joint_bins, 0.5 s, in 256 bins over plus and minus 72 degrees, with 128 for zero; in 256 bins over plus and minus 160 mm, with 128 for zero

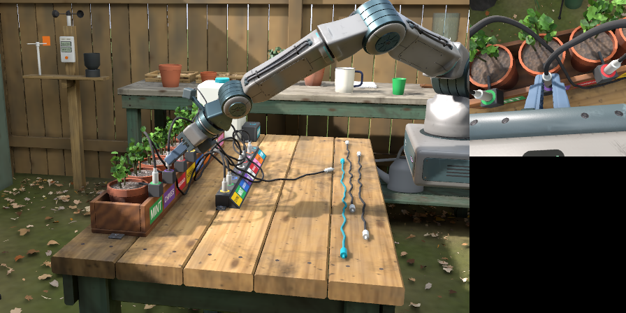R joints -56 67 -44 75 16 14 39, 751 310 138, 72 -9 -69, -12 -99 1, 12. Torso joints 600. Base. Camera 325 1576 487, 20 -95 -25, -98 -21 1

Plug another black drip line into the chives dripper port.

131 133 131 123 129 130 128 1 128 128 128 128
